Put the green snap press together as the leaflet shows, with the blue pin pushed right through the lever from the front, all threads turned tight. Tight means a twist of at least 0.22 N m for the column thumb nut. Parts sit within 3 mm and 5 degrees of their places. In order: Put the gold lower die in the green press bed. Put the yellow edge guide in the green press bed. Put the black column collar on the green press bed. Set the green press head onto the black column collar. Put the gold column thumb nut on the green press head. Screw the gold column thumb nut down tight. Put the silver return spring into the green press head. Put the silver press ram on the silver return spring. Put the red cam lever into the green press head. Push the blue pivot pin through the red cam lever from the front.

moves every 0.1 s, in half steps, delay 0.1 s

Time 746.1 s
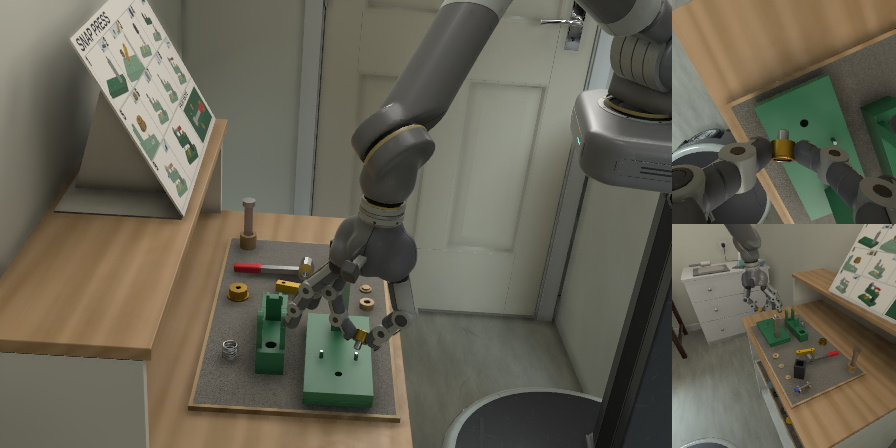C527 R518662488496600500410496544015t500478675i530594676m500517678r470595676e573532547

R496492500519470493500
R496492500520470494500
R495490502520470496500
R496490500520470496500
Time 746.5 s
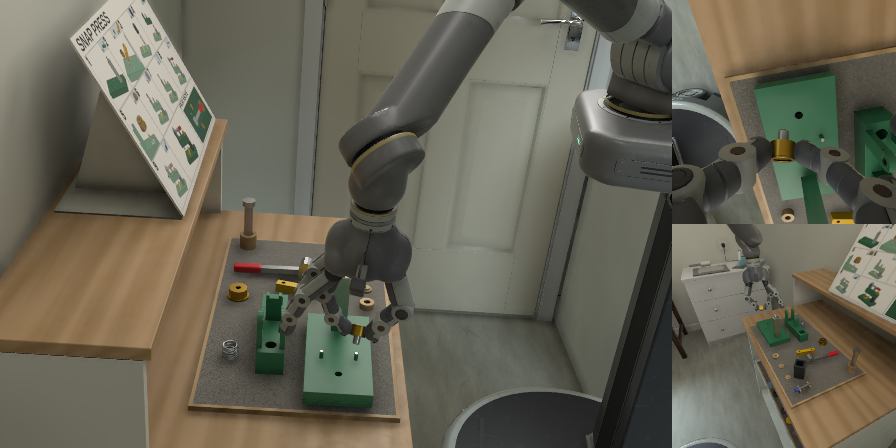C527 R517660488499599516402496518015t500478675i530594676m500517678r470595676e573539541

R496490500521470499500
R496492500521470499500
R497492501520470501500
R496492503519470502500
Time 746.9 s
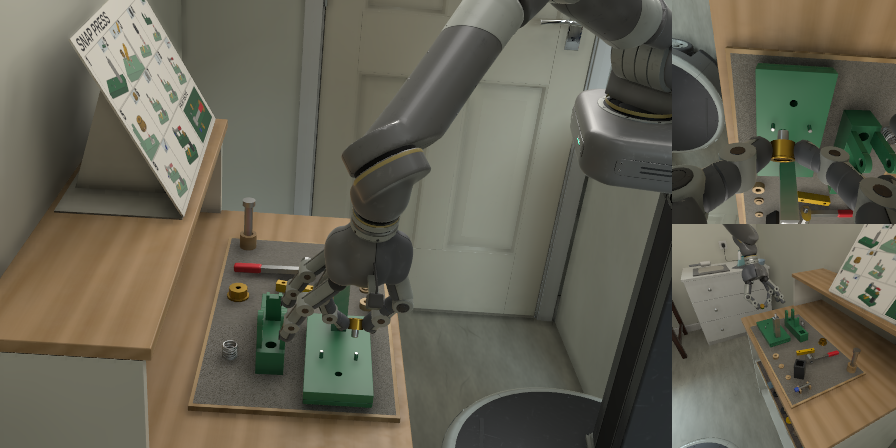C527 R516659488496596528400497497015t500478675i530594676m500517678r470595676e574543536

R497490501519470502500
R497492501521472503500
R497494501520470505500
R497492501519470507500
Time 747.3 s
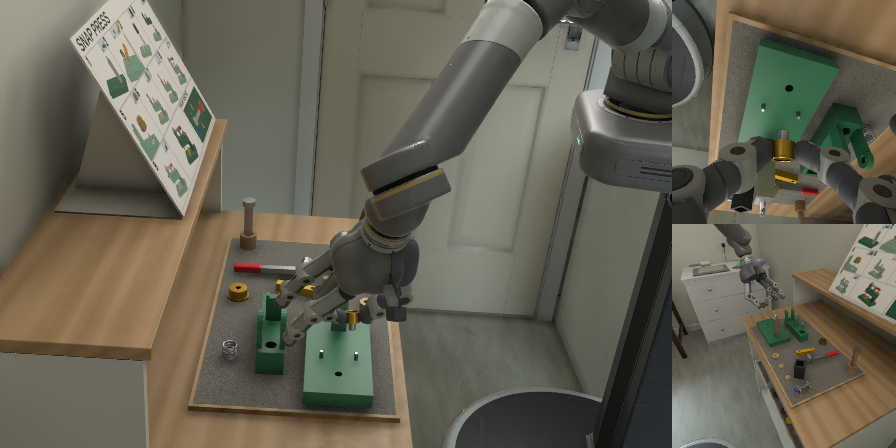C527 R515657489486591540404497473015t500478675i530594676m500517678r470595676e578546530

R498490504518470509500
R498494504518470509500
R499502502518470509500
R499516502517470510500
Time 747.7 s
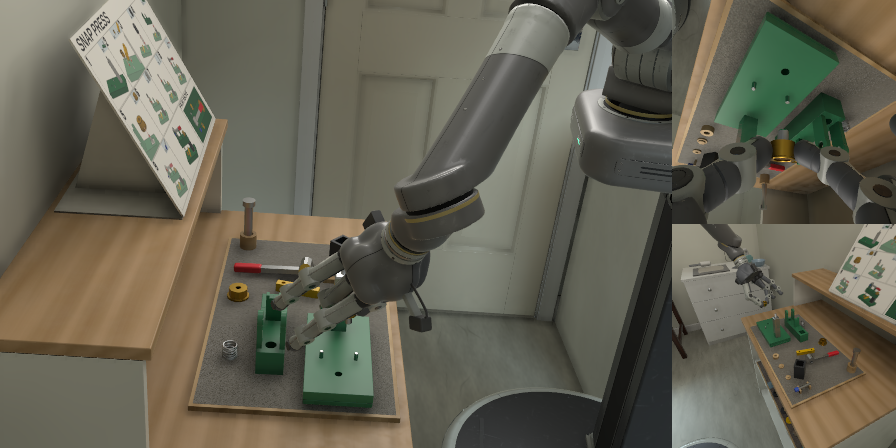C527 R514656490468582547414497448015t500478675i530594676m500517678r470595676e585545524

R501536503516470512500
R504556502516470512500
R504572500515472511500
R502576501512474512500e511544472
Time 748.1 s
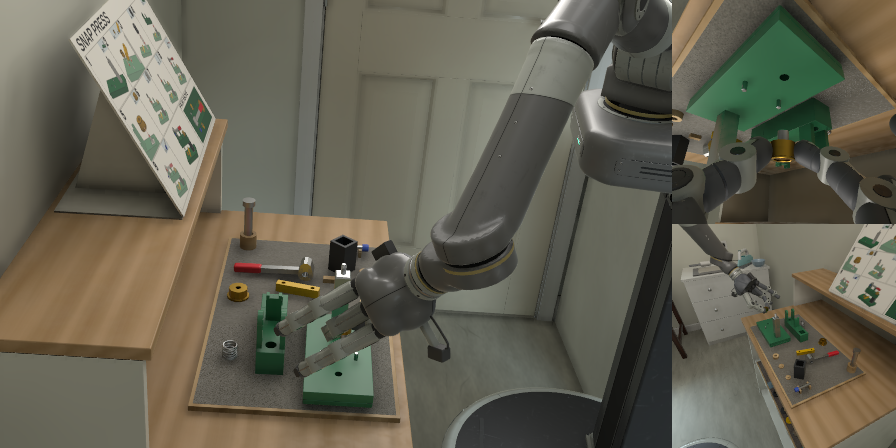C527 R514667490451573548428498430015t500478675i530594676m500517678r470595676e590551518

R502560501508482511500
R502538501504488506500
R500518500
hold
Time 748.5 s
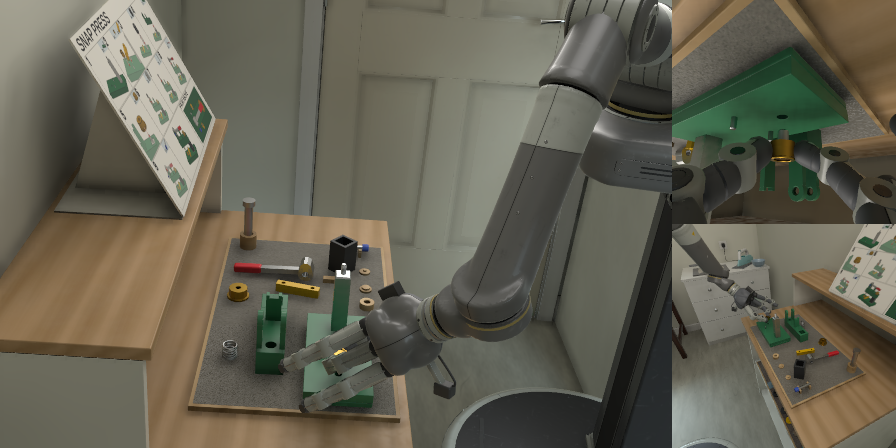C527 R514676490442568545436497423015t500478675i530594676m500517678r470595676e591557514

hold
hold
R502500501
R502504501499500497500
R502508501
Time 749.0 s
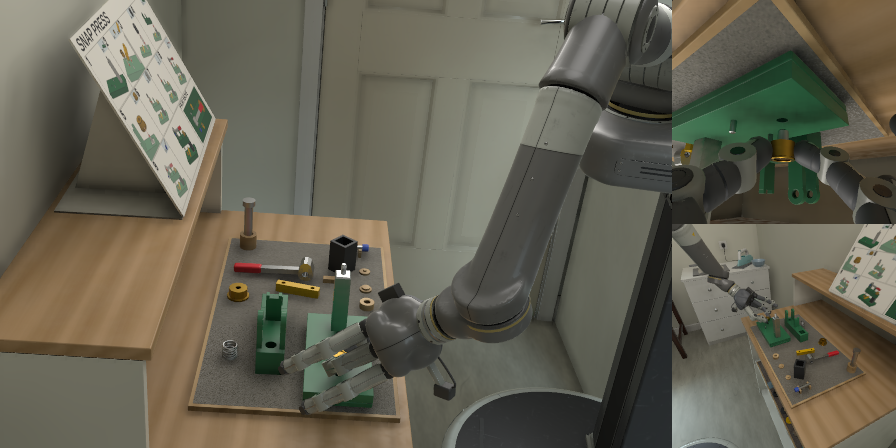C527 R514677490443569545436497423015t500478675i530594676m500517678r470595676e591557515

R502510501501500498500
R502512501501500498500
R500512500
R500508500
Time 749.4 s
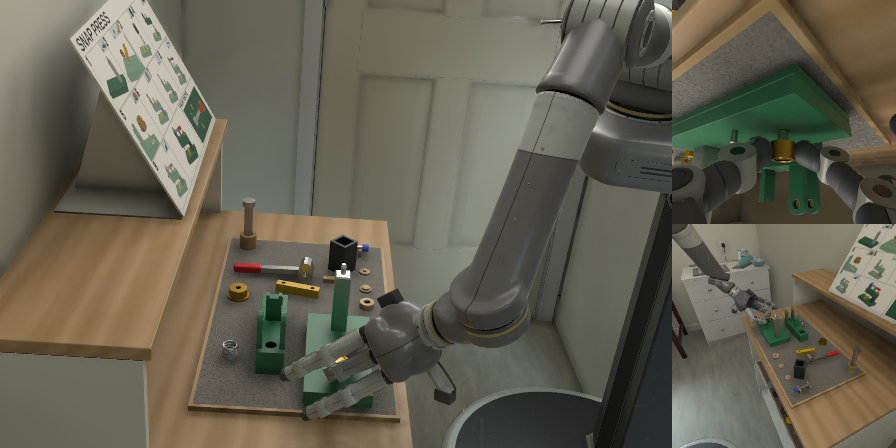C527 R514679490444569545436498423015t500478675i530594676m500517678r470595676e590558514

R500508500
R500508500
R501508503
hold
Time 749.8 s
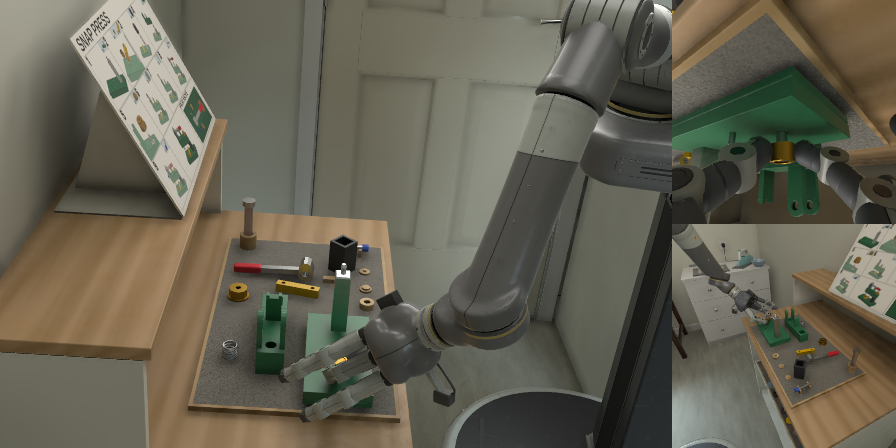C527 R514679490444569545436498423015t500479675i530594676m500517678r470595676e590559514

hold
R501504503
R501502503
R501500503
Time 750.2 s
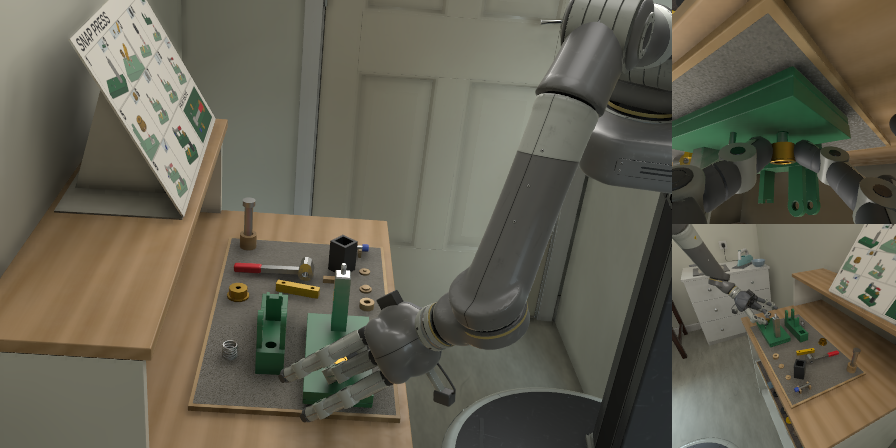C527 R514679490444569545436498423015t500479675i530594676m500518678r470595676e590559514

R502496501
R500494500
hold
R499496502
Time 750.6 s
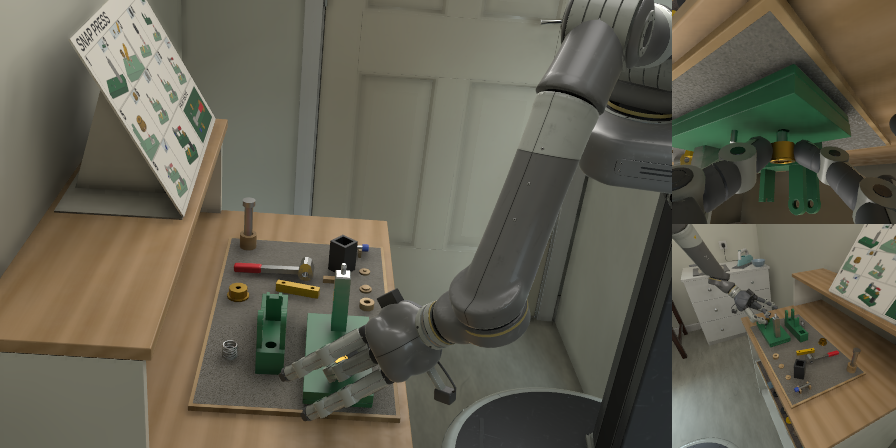C527 R514679490444569545436498423015t500478675i530594676m500517678r470595676e590558514

hold
R500498500
hold
hold
R500500500496500503500
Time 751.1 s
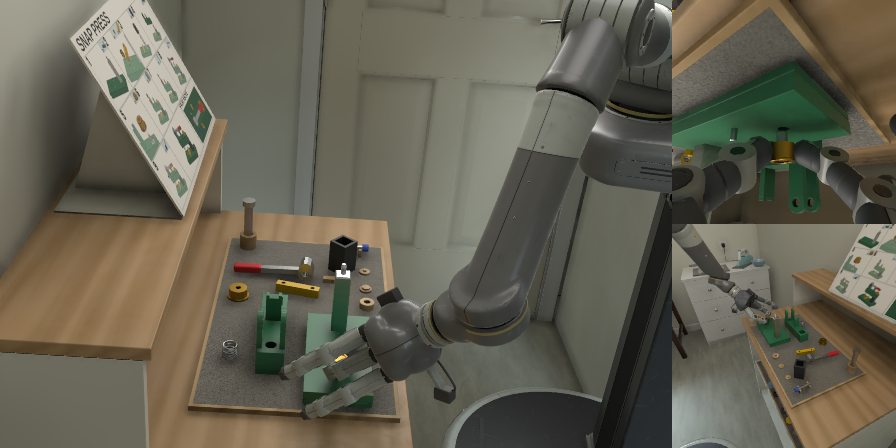C527 R514678490444569545436498423015t500478675i530594676m500517678r470595676e590558515

R500500500496500505500
R501500503497500505500
R501500503497500505500
R500500500
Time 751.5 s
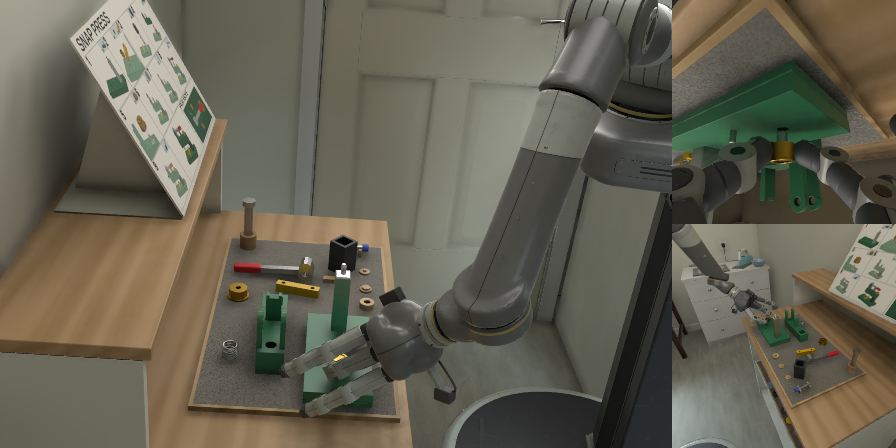C527 R514679490441568543436494423015t500478675i530594676m500517678r470595676e591557514

R501502498
R500506500
R500506500
R500506500
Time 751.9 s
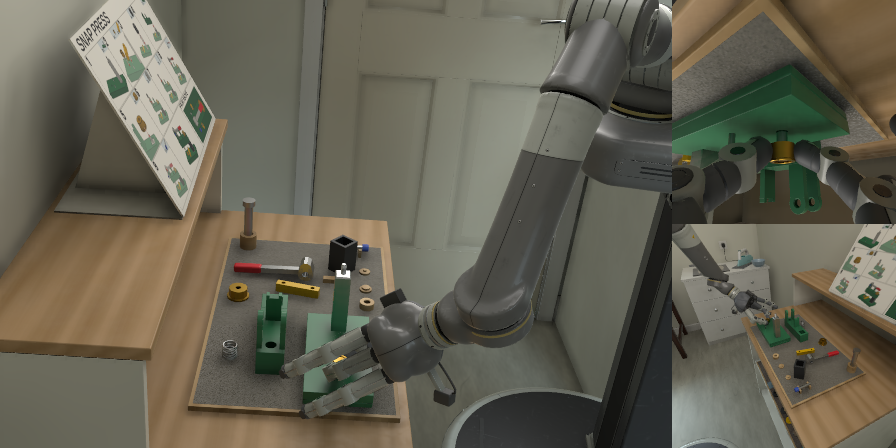C527 R514680490441568543436493423015t500478675i530594676m500517678r470595676e591558514

hold
R500502500
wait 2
Rt500505499m500491497
R502500501t500499500m500499500
Rt500498500m500501500
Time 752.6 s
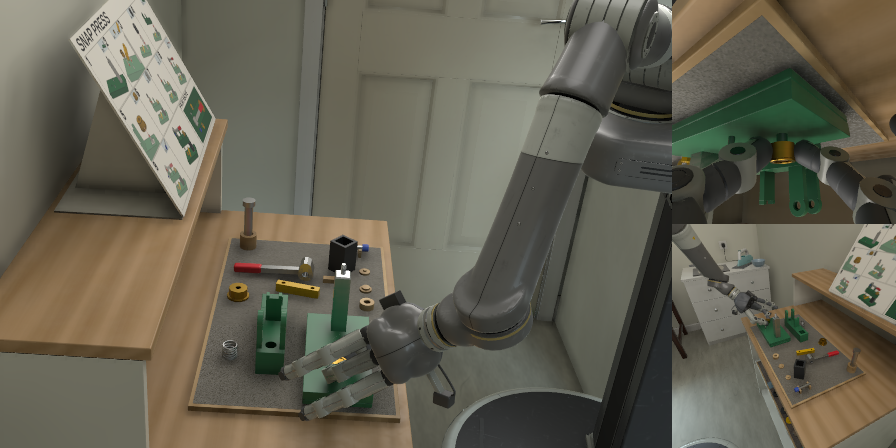C527 R514680490441568543436493423016t500478675i530594676m500518678r470595676e591558514

Rt500497500m500503500
Rt500496500m500503499
Rt500494500i500509496m500506499r500509496
Rt500493501i500519490m500505500r500517491
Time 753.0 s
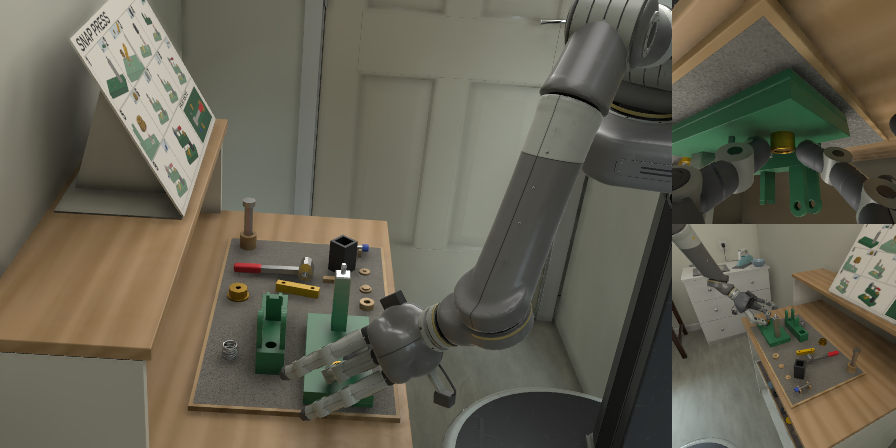C527 R514680490441568543436493423021t500476675i530594676m500521678r470595676e591558514

R500498500t500493501r500517491
R500492500t500494501i500516490r500516489
R500482500498504499500i500514490r500514489
R498460499497510496500t500501500i500511491r500511491
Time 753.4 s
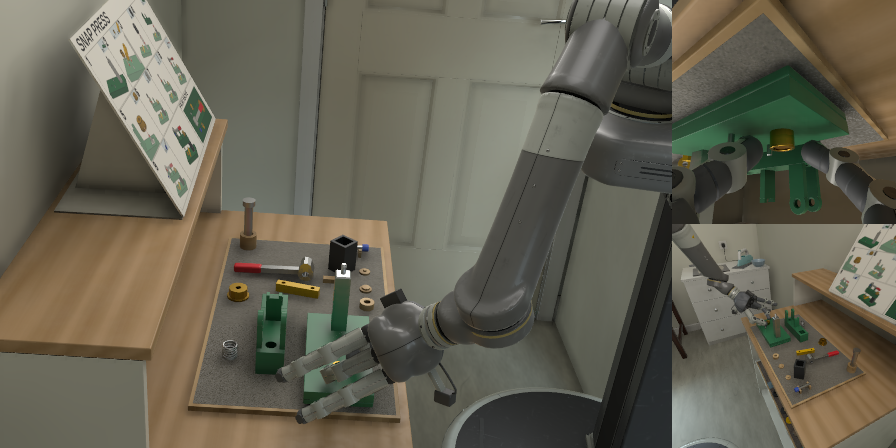C527 R514679490441568543436493424032t500469676i530615665m500525678r470614665e591557514

R497440501497516496500t500503500i500507494r500508494
R497418501495524496500r500504497
R497404501495530493500i500505496
R496396500493532492500
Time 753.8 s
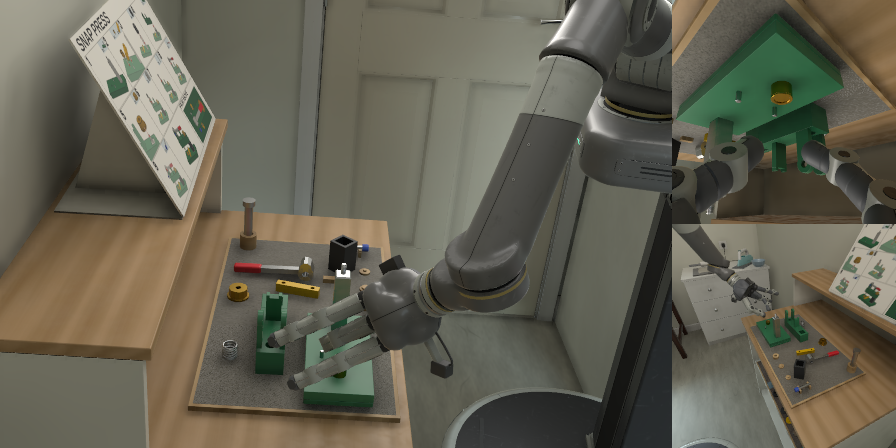C527 R514661490452572550423493436030t500471676i530621660m500525678r470624657e590548519

R495398502493534492500
R495412506492536494500i500501499
R492434512492536494500
R488456521492536494500
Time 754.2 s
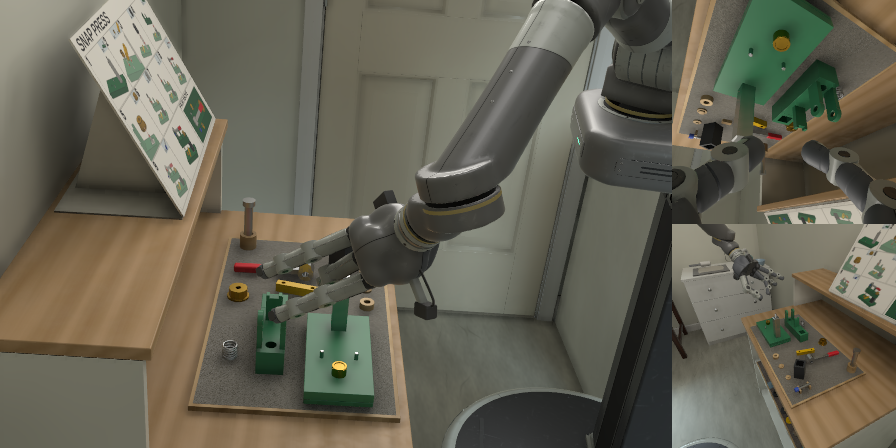C527 R513642491470578555409494459030t500472676i530625657m500525678r470624657e588543523

R486478529491536496500
R485496535491534496500
R484508539490534497500
R484514539490536497500
